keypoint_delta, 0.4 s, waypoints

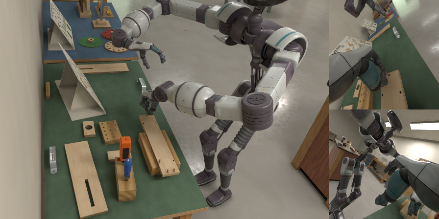R 51 853 1587, 60 77 -23, 70 -64 -31, 96, tips 21 0 153, 29 117 155, 6 117 154. L 26 989 1289, -16 99 -1, 53 8 -85, 0, tips 24 -46 133, 27 -69 135, 9 -55 79. Base. Camera 1888, 8 60 80, 99 -13 0

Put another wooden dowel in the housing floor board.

R501500500496502502503496499t500500500i500500500 L500506500500501501500501501t501495498i501504498m500500500 B500500500
